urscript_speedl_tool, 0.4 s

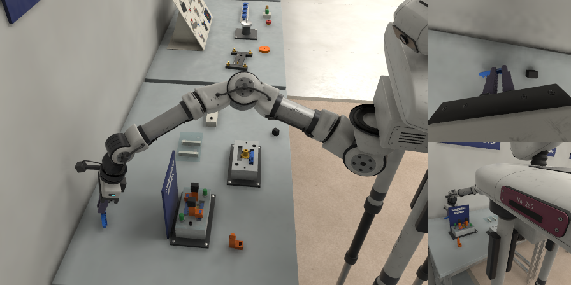R -328 901 776, -36 93 -10, -29 -1 96, 11. Base. Camera 952, 0 64 76, 100 0 0

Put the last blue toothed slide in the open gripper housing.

speedl(in_tool([-0.034, 0.068, -0.149, -0.03, -0.03, 0.09]), a=5)
rq_move(255)
set_base([0.000, 0.000, 0.000])
